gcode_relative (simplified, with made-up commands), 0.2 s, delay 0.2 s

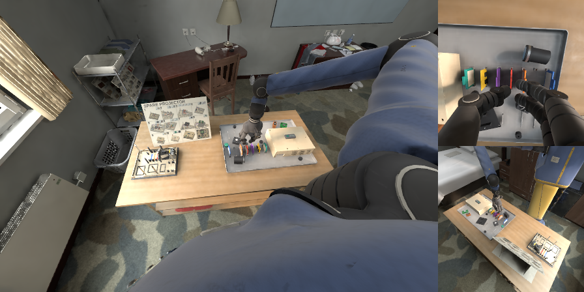R 569 -463 923, 0 0 -100, 34 94 0, 7, tips 0 -11 176, 15 18 178, -15 19 178. Base. Head -26 53. Camera 123 -41 1646, 54 -26 -80, -43 -90 0

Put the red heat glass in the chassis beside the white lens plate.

G91 G1 X0.9 Y-0.6 Z-17.7 A0.1 B0.0 C1.0 S15.9
